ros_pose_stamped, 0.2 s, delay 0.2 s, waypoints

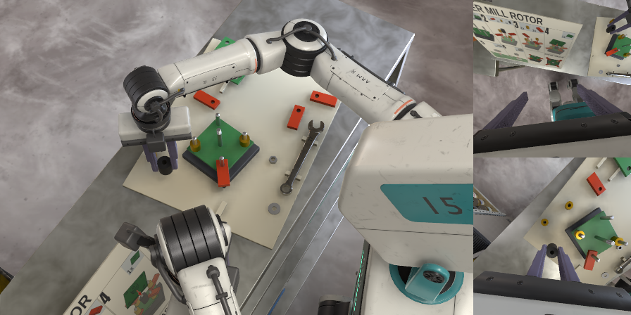R 551 -220 85, 1 0 -100, -94 -34 -1, 28. L 353 118 346, 0 0 -100, 0 -100 0, 128. Base. Camera 235 343 1221, 14 -47 -87, -97 -23 -3
right_pose: {position: {x: 0.5512, y: -0.2203, z: 0.0850}, orientation: {x: -0.819, y: 0.574, z: -0.002, w: 0.002}}
right_gripper: {position: 0.0282}
left_pose: {position: {x: 0.3535, y: 0.1181, z: 0.3462}, orientation: {x: 1.000, y: 0.000, z: -0.001, w: 0.001}}
left_gripper: {position: 0.1280}
base: {forward: 0.0000, left: 0.0000, turn_left: 0.000}

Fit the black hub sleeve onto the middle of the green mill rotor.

right_pose: {position: {x: 0.5283, y: -0.2383, z: 0.1212}, orientation: {x: -0.819, y: 0.573, z: 0.000, w: 0.001}}
right_gripper: {position: 0.0239}
left_pose: {position: {x: 0.3534, y: 0.1181, z: 0.3458}, orientation: {x: 1.000, y: 0.000, z: 0.000, w: 0.001}}
base: {forward: -0.0002, left: 0.0000, turn_left: 0.000}
